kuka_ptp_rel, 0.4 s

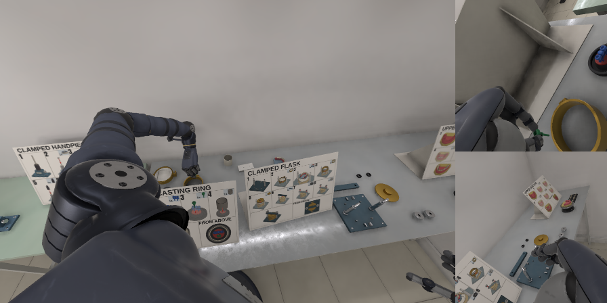R joints -18 23 23 141 48 -64 58, 430 -254 361, 41 73 -55, 86 -51 -2, 96, tips 15 -12 123, 21 106 124, 4 106 125, -13 107 122, -28 104 102. L joints 48 70 -86 68 -59 84 10, 335 465 114, 11 -28 -95, 86 52 -5, 0, tips 16 -36 124, 16 -58 126, 6 -44 65, -10 -42 58, -22 -41 52. Torso joints 927. Base. Head 41 49. Camera 109 52 786, 50 43 -75, 66 -75 0

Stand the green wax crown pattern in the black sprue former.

L: PTP_REL {A1 -0.22, A2 2.57, A3 -1.72, A4 4.07, A5 -8.24, A6 3.88, A7 -11.05}
L: SET_ring({ring_x 0.1, ring_y 1.1, ring_z 1.0})
L: SET_little({little_x 0.7, little_y 1.0, little_z 0.9})
